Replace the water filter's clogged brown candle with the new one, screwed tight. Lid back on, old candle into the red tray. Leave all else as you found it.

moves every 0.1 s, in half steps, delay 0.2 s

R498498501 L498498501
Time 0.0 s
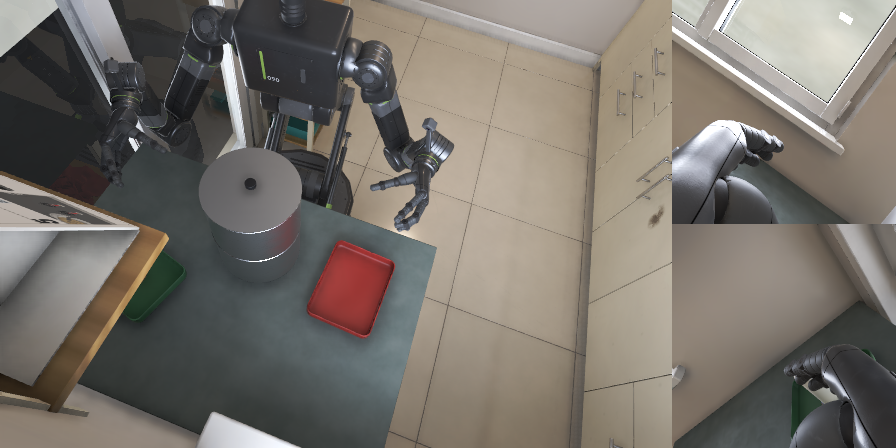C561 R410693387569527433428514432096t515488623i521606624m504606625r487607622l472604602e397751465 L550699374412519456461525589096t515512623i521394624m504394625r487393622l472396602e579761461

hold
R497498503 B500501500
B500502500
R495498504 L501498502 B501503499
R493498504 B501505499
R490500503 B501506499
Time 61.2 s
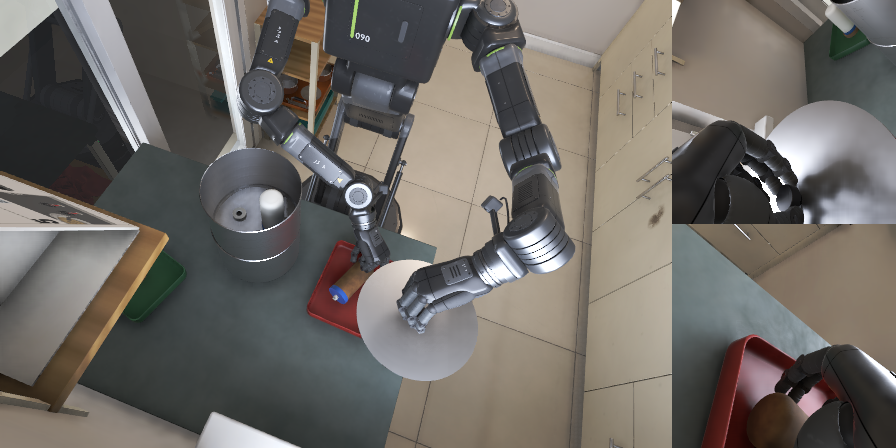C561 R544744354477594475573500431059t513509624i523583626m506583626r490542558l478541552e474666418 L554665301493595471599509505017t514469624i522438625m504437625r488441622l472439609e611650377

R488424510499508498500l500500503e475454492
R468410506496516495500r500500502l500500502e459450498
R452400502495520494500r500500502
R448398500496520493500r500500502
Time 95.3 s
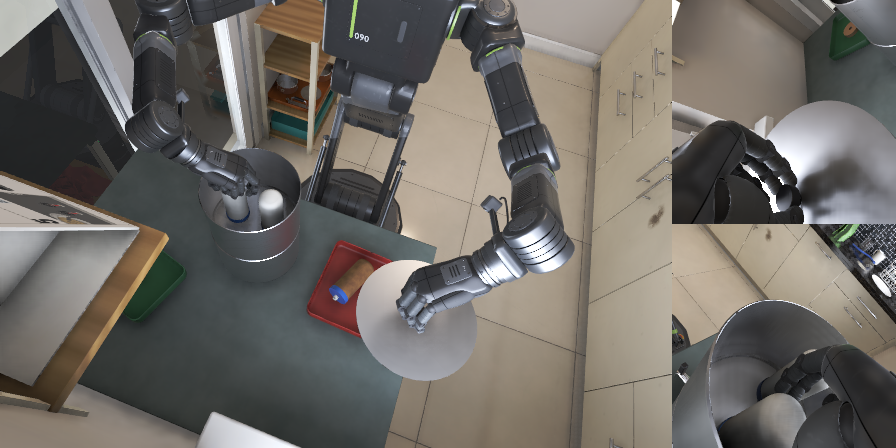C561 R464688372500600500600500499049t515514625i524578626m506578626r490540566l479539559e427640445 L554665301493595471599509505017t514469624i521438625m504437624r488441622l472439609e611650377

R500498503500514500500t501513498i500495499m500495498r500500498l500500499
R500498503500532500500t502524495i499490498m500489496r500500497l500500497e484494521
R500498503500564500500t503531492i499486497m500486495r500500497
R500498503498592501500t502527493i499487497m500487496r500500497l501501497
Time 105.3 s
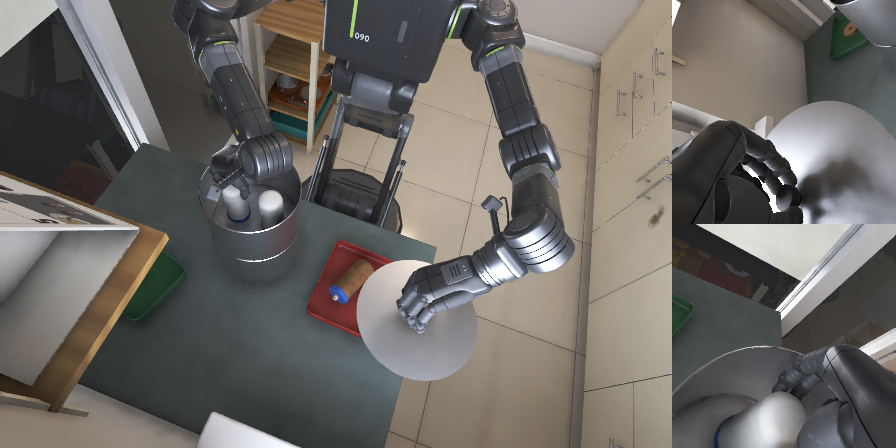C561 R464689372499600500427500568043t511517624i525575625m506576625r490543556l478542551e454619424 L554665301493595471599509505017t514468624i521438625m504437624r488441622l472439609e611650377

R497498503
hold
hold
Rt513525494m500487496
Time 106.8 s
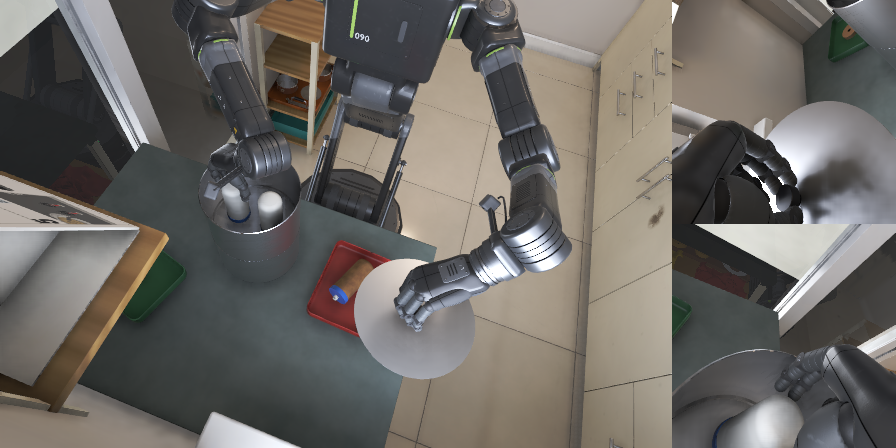C561 R463685372500600500428500569062t514508624i524585625m506585626r490541559l478540555e454616424 L551665303492596471600509503017t514468624i521438625m504437624r488441622l472439609e611651377

R469444510498486504500r500500502e491458523 L416498574502524499500
R445460518496476508500r500500502l500500502 L414498575502524499500
R430472520493468511500r500500502l500500501 L413498574500524500500
R426480521492464512500r500500502 L416498574500524500500
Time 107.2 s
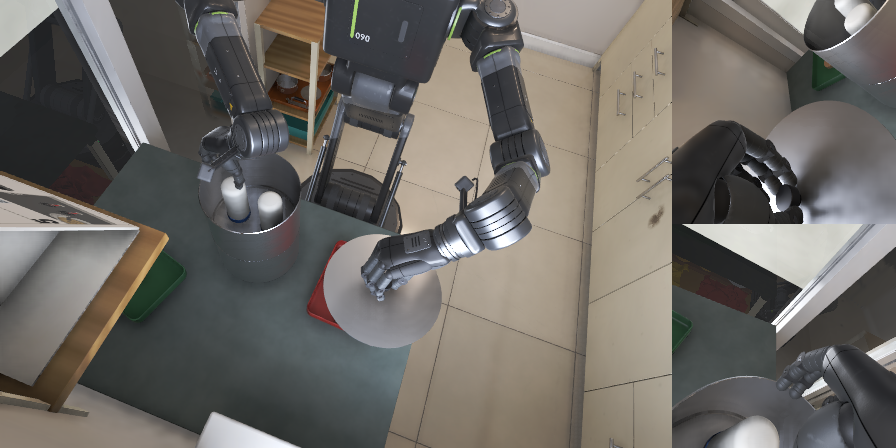C561 R458675374497600499422498562063t515508624i524585625m506586625r490541562l479540558e452607429 L535666317489596473599508488017t514468624i521438625m504437624r488441622l472439609e606655378

R426484521492464512500r500500502 L416498574500522500500
R426484521493464514500r500500502 L417496573502522499500
R426482521493464514500l500500501 L416498574502524499500
R427482522493464514500 L417498573500524500500
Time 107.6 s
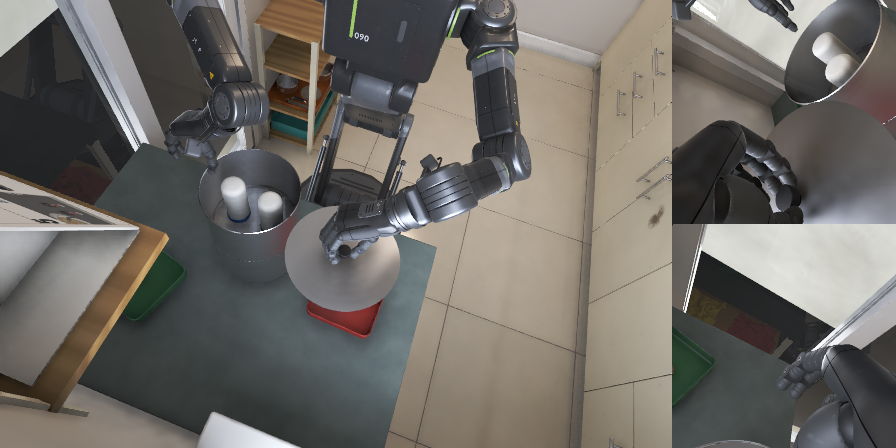C561 R442671377489599492409494540063t515508624i524585625m506586625r490541565l479539559e442603440 L518666332485596476596508472017t514468624i521438625m504437624r488441622l472439609e598657378

R427482522492464512500e443504569 L417498575501524502500
R427484522492464512500e436524573 L419498574501524502500
R426484521493466514500e436536576 L417498573500524500500
R430484520495468512500e443538575 L419496571500522500500
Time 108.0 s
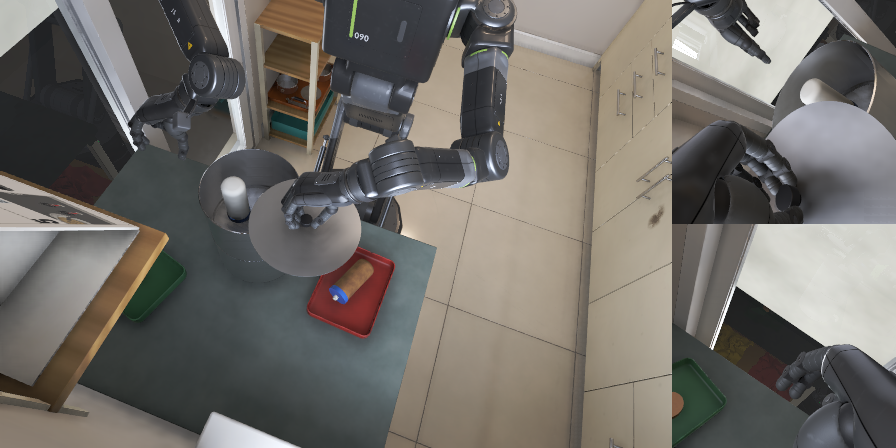C561 R427668381484597483402487516063t515508624i524585625m506586625r490541566l478539560e430603455 L500666347481596479589508456017t514468624i521438625m504437624r488441622l472439609e586658379

R442486518493470511500e453540569 L419498571502522499500
R455488515495476510500e463538558 L425498569502522499500
R471490509495484507500e475532539 L435498560500520500500
R484492506498490504500e485522523 L451496547500516503500e461478510
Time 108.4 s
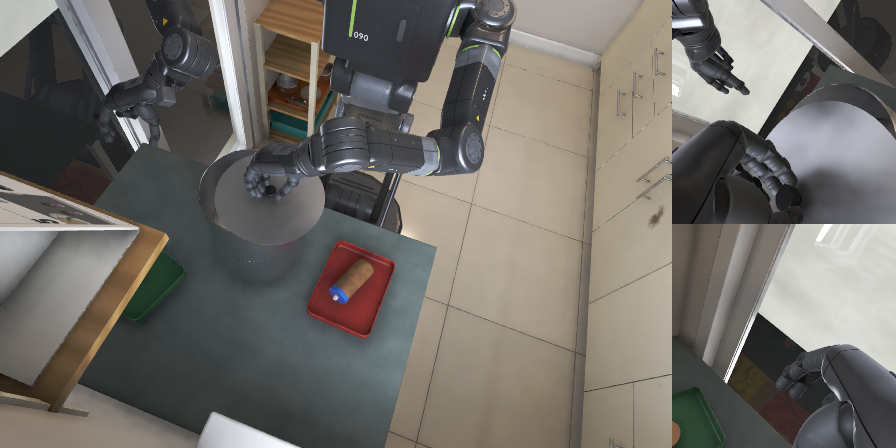C561 R413666384481595476402480496063t515508624i524585625m506586625r490541566l478539560e420611470 L483667361480596483581507442017t514468624i521438625m504437624r488441622l472439609e572656382

L469496532501510502500e480478504
R501496502 L486496517500506500500e488482502
L495498510e494492502
hold
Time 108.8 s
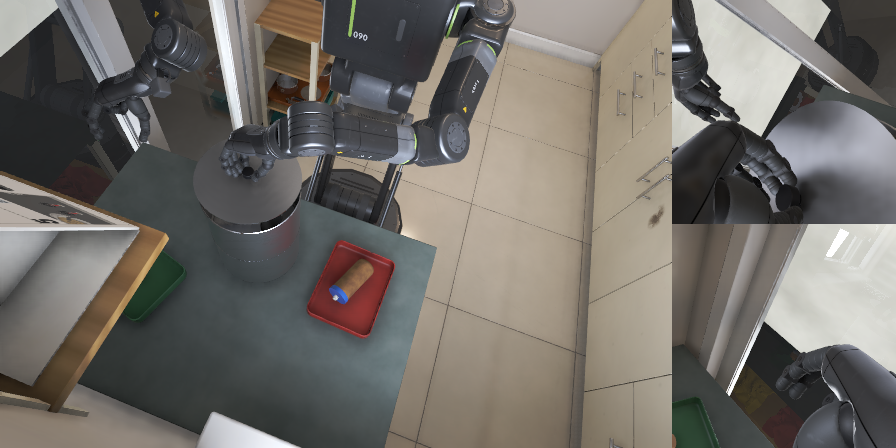C561 R411665385481595475403478492063t515508624i524585625m506586625r490541566l478539560e418614473 L475667368478596485576507435017t514468624i521438625m504437624r488441622l472439609e567652383

R503498503
hold
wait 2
R506496500 L506496500
R507496499 L508494501
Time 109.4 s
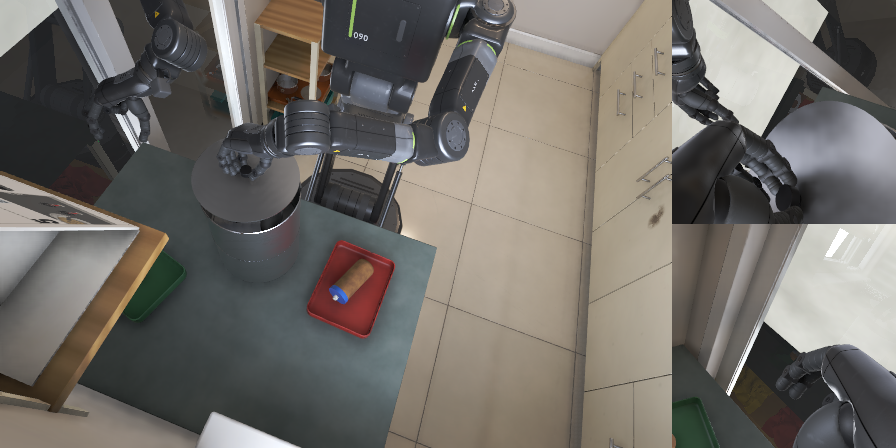C561 R411665385481595475403478492063t515508624i524585625m506586625r490541566l478539560e418614473 L474667369478596485576507435017t514468624i521438625m504437624r488441622l472439609e567652383

R507496499 L508496501
L506496500
hold
hold
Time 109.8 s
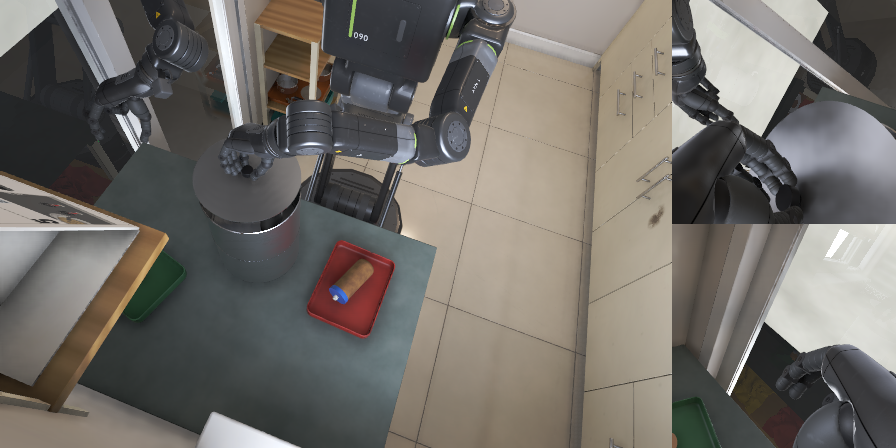C561 R411665384480595475403478492063t515508624i524585625m506586625r490541566l478539560e418614472 L475667368478596485576507435017t514468624i521438625m504437624r488441622l472439609e567652383

hold
L503506503
L505518503
L505532503
L504538502t502484495i499508498m501504499
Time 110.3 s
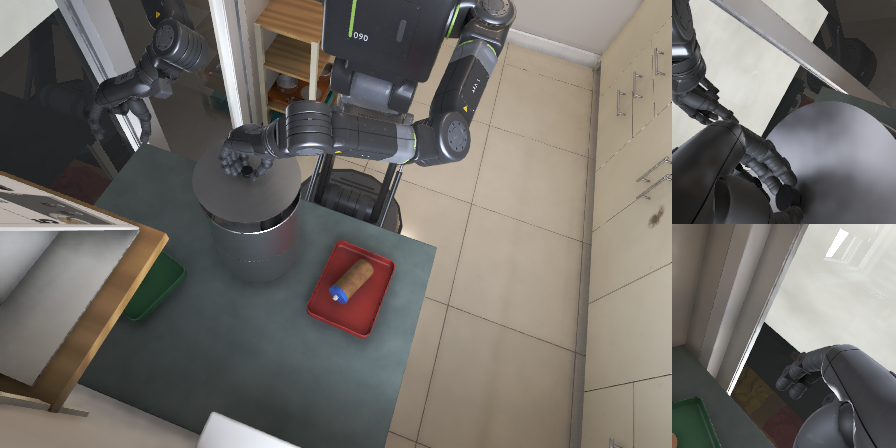C561 R411665384481595475403478492063t515508624i524585625m506586625r490541566l478539560e418614472 L475668369478596485576507435017t514468624i521438625m504437624r488441622l472439609e568653383

L504536502
L504528502
L504518502
L504514502
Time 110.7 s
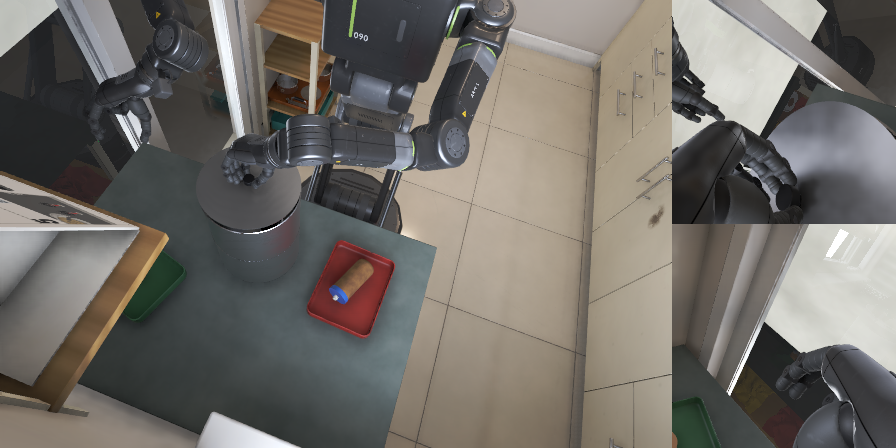C561 R411665384481595475403478492063t515508624i524585625m506586625r490541566l478539560e418614472 L475675369478596485576507435017t514468624i521437626m505436625r488441622l472439609e569658384

hold
hold
hold
L503500503t501489497i500507498m500504499
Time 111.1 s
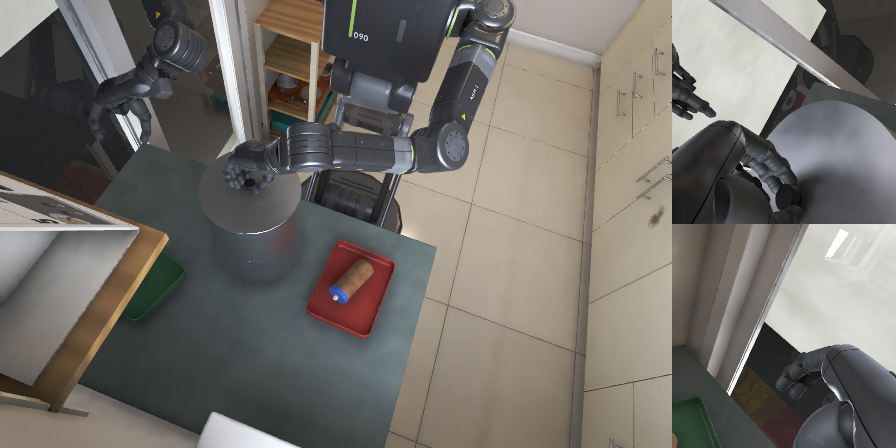C561 R411665384481595475403478492063t515508624i524585625m506586625r490541566l478539560e418614472 L475678369478596485576507435017t514468624i521437625m505436625r488441622l472439609e569659384

Lt500496499i500502499m500501499
Lt500501500i500499500m500499500r500499500l500499500
Lt500501500i500498500m500498500r500498500l500498500
Lt500502500i500498500m500498500r500497500l500497500
L503496500t500502500i500498500m500498500r500497500l500497500
L505484503t501506500i500495500m500495500r500493500l500493500
L511468507t501512500i500490500m500490500r500491500l499486500
L519450513t501516500i500486500m500486500r500487500l500485500
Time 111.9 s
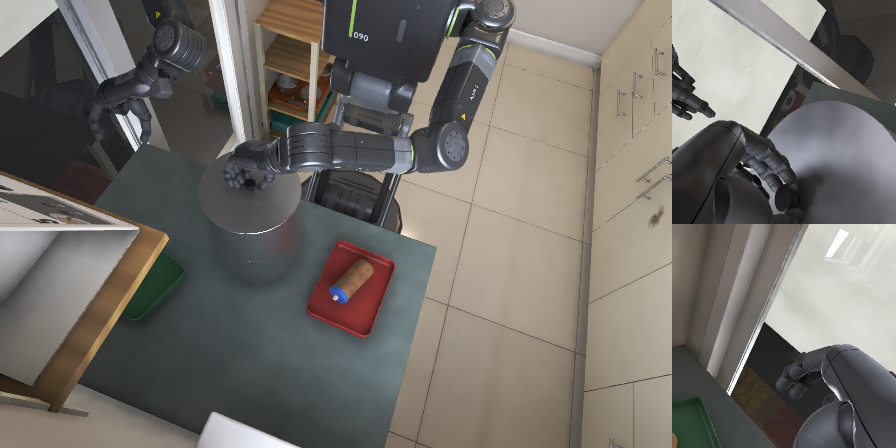C561 R411665384481595475403478492063t515508624i524585625m506586625r490541566l478539560e418614472 L475678369478596485576507435023t513471624i521434625m504433625r488438622l472436609e569659384

L530440519t501515500i500486500m500487500r500483500l501486500
L551442535t501509500r500486500
L567452548l501496500
L579464556i500499500l500497500
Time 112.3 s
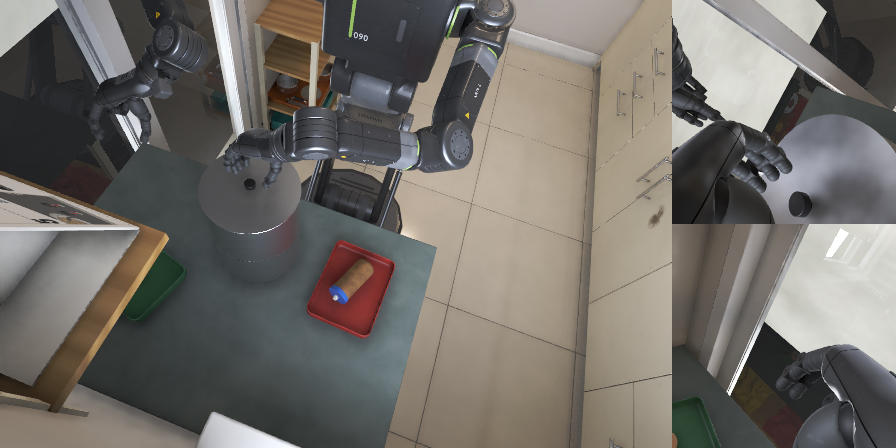C561 R411665384481595475403478492063t515508624i524585625m506586625r490541566l478539560e418614472 L479668372478596485576507435056t515488624i521418626m504417625r488420622l472417609e573657382

L580468558e562506487
L570474551e555504490
L556478542e537504495
L539486530
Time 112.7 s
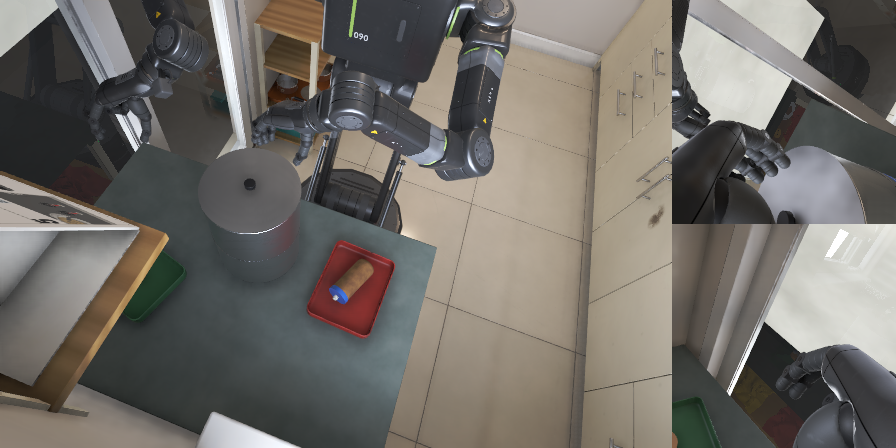C561 R411665384481595475403478492063t515508624i524585625m506586625r490541566l478539560e418614472 L495661383478596484576507435060t515491624i521416626m504415625r488415622l472413609e586658379

L526490518
L513494510
hold
hold
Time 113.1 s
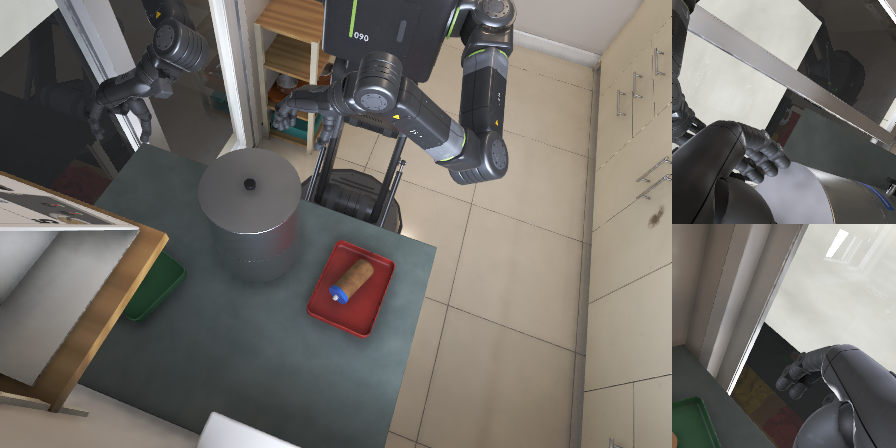C561 R411665384481595475403478492063t515508624i524585625m506586625r490541566l478539560e418614472 L501658388478596485576507435060t515491624i521416626m504415625r488415622l472413609e590659379

hold
hold
hold
hold
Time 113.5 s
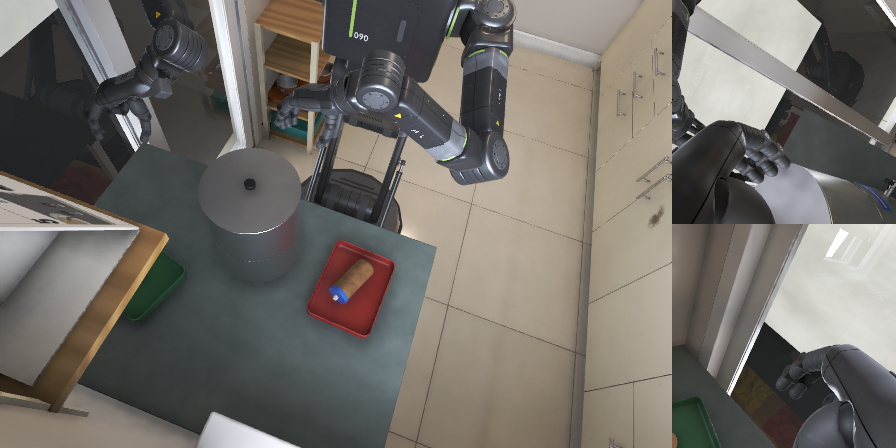C561 R411665384481595475403478492063t515508624i524585625m506586625r490541566l478539560e418614472 L502658388478596485576507435060t515491624i521416626m504415625r488415622l472413609e590659379

hold
hold
hold
hold
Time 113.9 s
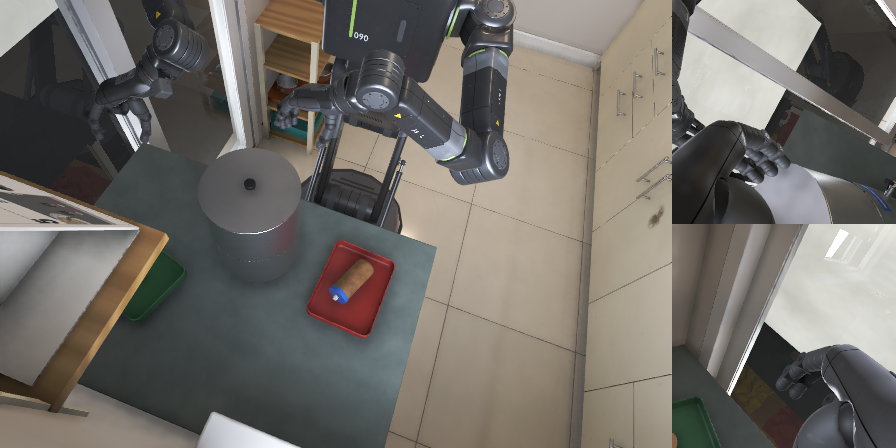C561 R411665384481595475403478492063t515508624i524585625m506586625r490541566l478539560e418614472 L502658388478596485576507435060t515491624i521416626m504415625r488415622l472413609e589659379

done
